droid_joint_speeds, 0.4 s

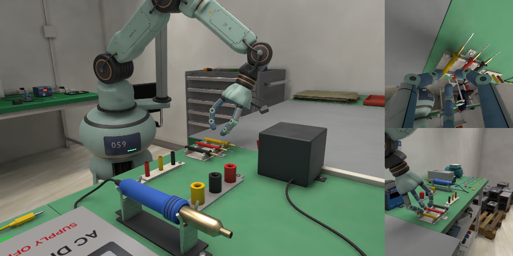R joints -43 40 83 -24 75 119, 378 276 63, -9 -47 -88, 45 -81 38, 28, tips 0 -22 147, 19 11 147, -19 11 147. Torso joints 211. Base. Camera 1110 -83 288, -91 33 -26, 35 94 -3

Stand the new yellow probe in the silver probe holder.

[0.06, 0.08, 0.06, -0.04, -0.15, 0.01, 0.80, 0.000, 0.000, 0.000, 0.000, 0.000, 0.000, 0.000, 0.000, 0.000, 0.000, 0.000, 0.000, 0.000]
